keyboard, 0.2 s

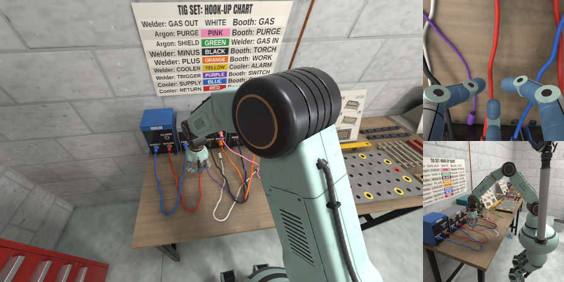R -63 593 407, -3 100 5, -95 -4 31, 24, tips 0 -20 147, 18 9 146, -17 10 147. Base. Head -8 46. Camera 685, 0 72 69, 100 0 0

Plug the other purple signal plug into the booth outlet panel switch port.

> d33 f8 s13 k1 q5 l1
